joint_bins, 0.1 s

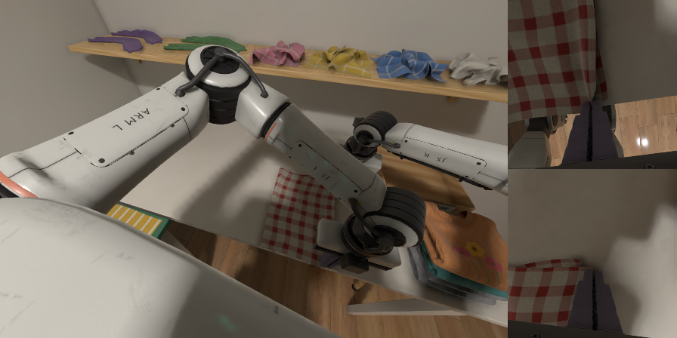R joints 88 19 -101 77 -101 71 -118, 576 -81 809, 22 1 -98, 0 -100 0, 2. L joints 97 -7 -109 98 -85 70 -70, 307 -95 810, 0 1 -100, 12 -99 -1, 2. Torso joints 315. Base. Head 24 49. Camera 141 31 1280, 60 26 -76, 41 -91 0

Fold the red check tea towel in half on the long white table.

130 127 129 129 128 129 127 2 130 130 130 130 130 130 128 0 128 128 128 128 128 128
